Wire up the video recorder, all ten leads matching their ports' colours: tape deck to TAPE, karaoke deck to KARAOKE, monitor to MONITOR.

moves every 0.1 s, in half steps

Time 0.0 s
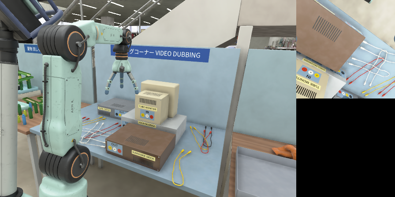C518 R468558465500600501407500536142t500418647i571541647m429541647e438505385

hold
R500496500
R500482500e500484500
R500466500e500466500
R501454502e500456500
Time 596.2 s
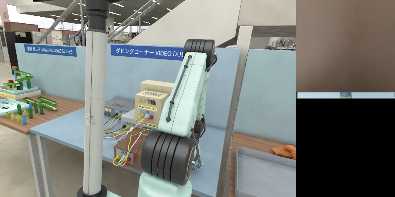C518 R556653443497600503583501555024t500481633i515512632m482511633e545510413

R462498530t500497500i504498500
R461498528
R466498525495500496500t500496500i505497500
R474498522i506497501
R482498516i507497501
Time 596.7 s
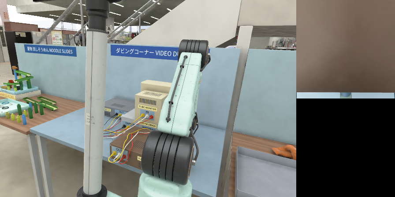C518 R549653448497600503583501556023t500480632i514511632m482511633e541510416

Ri508497501
Rt500497501i508497501
R492498506496500498500i508498501
Ri508499502
Rt500498501i508499502
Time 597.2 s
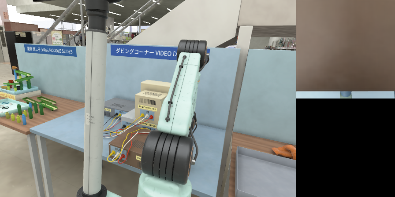C518 R548653449497600502584501555025t500478633i517509632m482511633e540510416

hold
Rt500499501i507499501
hold
hold
Rt500501500i506500501
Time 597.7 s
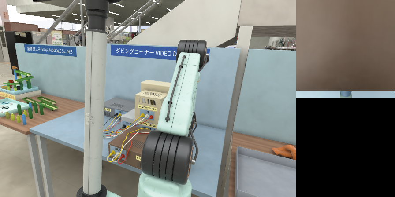C518 R548653449497600502584501554027t500478634i519509633m482511633e540511416

Rt500501499i506500500
R495498506i505500500
R490498510t500501499
R483498515500496497500
R479498518
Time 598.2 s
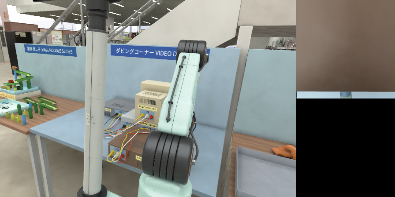C518 R547653449497600502584502555025t500480632i517511632m482511633e539511417

R473498520498496497500
R469498522
R471498521498496494500
R474496522t500498500i509497501
R477496519t500498501
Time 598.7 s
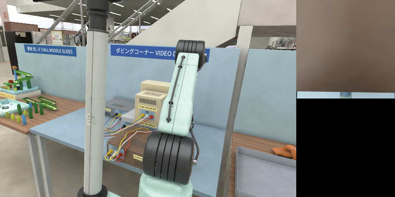C518 R543653451495600503583502556023t500481632i512514631m482511633e537511417

R481498519i513496502
Rt500497501i514495502
Ri516495503
Ri517494502
Ri518494503
Ri518494502
Rt500499500i519494502
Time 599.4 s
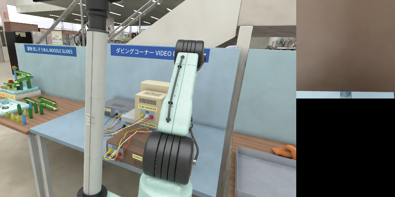C518 R543653451496600504584501555024t500478633i513512632m482511633e537511417

Ri520494502
Ri521494502
Rt500500499i522494502
Rt500501500i522493501
Rt500501500i523493501
R495496514
R510496507i523493501
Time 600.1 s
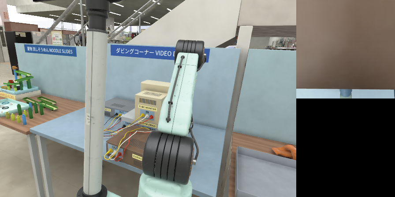C518 R543653451496600503584502554024t500479633i517509632m482511633e537511417

R521496502i522495500
R529496496i519497500
R524496495i512501500
R512498496i501503500
Ri485506500
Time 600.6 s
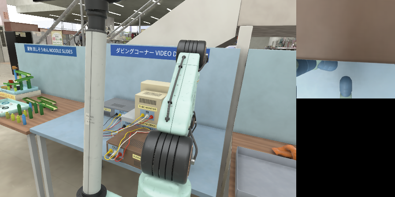C518 R548653450498600501582501557036t500479633i536505633m482511633e540511416

R502500499499498498500i482505500
hold
Ri492501499
R502484499502500499500
R502460499506500498500
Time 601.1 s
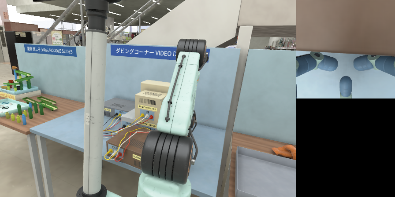C518 R549650449499600502582500557025t500479633i518510633m482511633e539510415

R505428496512502496500
R506402495515502494500t500498500i501501500m499500500
R498388494520500493500t500495500i504503500m496502500
R484384495521496495500t500498500i502501500m498501500
R464394494521490495500t500490501i511506503m489506502
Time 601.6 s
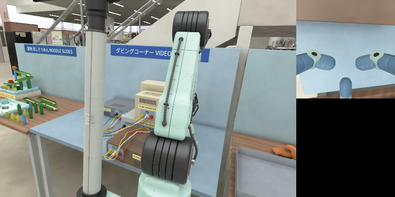C518 R547623448504598519581485557032t500476633i521512633m479512633e532491393

R445404496519486496500t500493502i506503502m494503501
R425416495518482497500t500492502i509506504m491505504
R412428495516476498500t500493505i507504505m493504505
R402442495513472501500
R395454495511470505500
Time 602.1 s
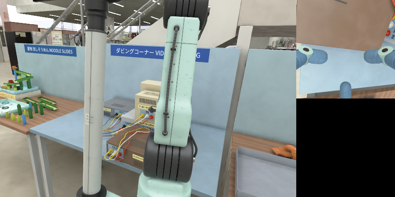C518 R525602447500594535567474569058t500464638i532518639m468518639e521481368

R389466494509468506500t500498501
R385476492506466505500t500499500
R382484492504466505500t500500499
R382488492504466505500t500500501
R381490493504464505500t500500501
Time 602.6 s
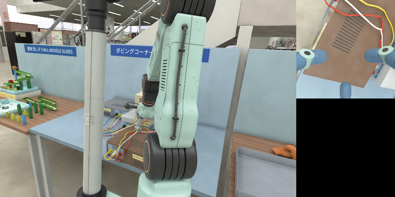C518 R494597445486591538544471585059t500463639i533519639m468519639e520480360

R380490491502464506500
R397492491502470506500
R422494495502478506500
R450498497501486504500
R477500499
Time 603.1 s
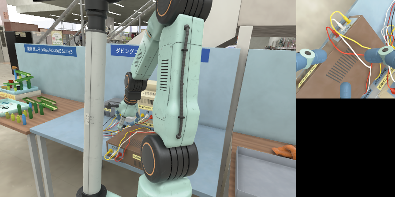C518 R473595443476590536526471592059t500463640i533519639m468519639e519480363

hold
hold
hold
hold
hold
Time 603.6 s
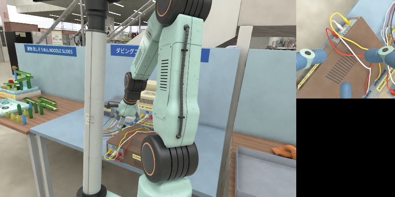C518 R473595443475590536526471592059t500463640i533519639m468519639e518480364

hold
hold
hold
hold
hold
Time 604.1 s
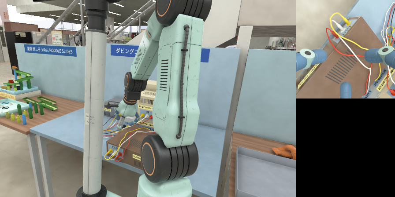C518 R473595443475590536526471592059t500463640i533519639m468519639e518480364

done
